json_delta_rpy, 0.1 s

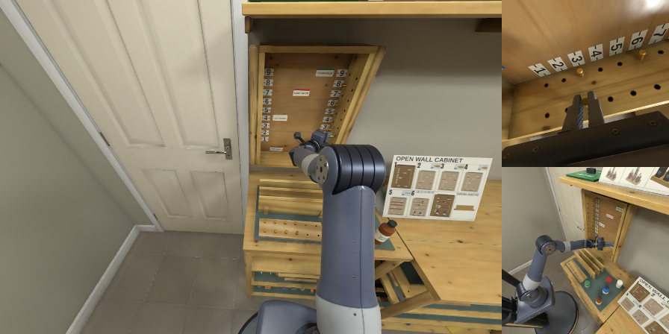R 769 9 1170, 84 -54 1, 0 1 100, 10. Base. Camera 24 176 1563, 73 20 -65, 26 -97 0

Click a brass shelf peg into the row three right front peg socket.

{"arm": {"position": {"x": 1.3, "y": -5.6, "z": 0.0}, "grip": 0.00}}
